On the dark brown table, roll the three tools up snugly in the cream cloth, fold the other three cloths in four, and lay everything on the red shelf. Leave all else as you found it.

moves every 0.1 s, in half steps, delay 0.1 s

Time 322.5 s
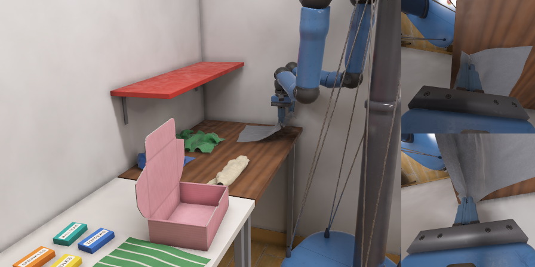C518 R617633747501600503409500542002e673580689 L595632700500600500409500542002e603579621

R500478500e501464499 L500478500e500464497
hold
R500498500
hold
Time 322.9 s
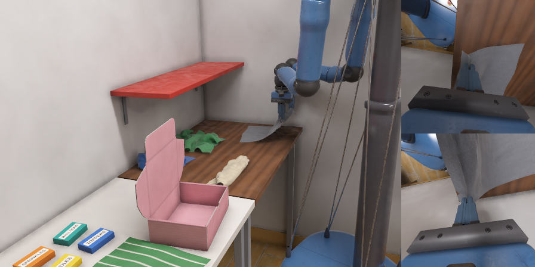C518 R618629747502600503409500542002e673573689 L595629700500600500409500542002e603572621

hold
hold
hold
R500494500501500501500 L501494499501500501500
R500486497501500504500 L501488499501500504500
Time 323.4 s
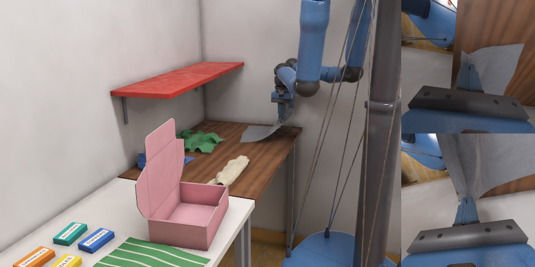C518 R617629748501600503409500542002e673573689 L595628700499600500409499542002e603572620

R500476497502500509500 L500480497504500507500
R500466497505500512500 L502472496505500512500
R502458496505500514500 L504466496508500514500
R503452494505500517500 L504462496506500516500
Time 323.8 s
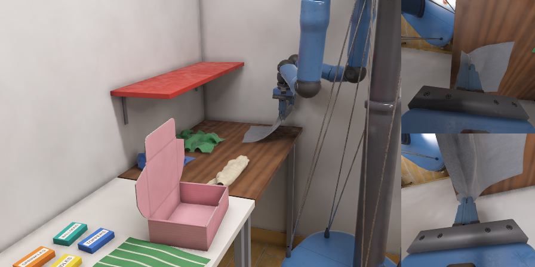C518 R617623747494600506409492542002e675573687 L595623700493600503409492541002e603573618

R502450496506500519500 L503460494506500516500
R502452496506500519500 L504458496508500517500
R502452496506500516500 L504458496508500517500
R502450496506500516500 L503460494508500517500
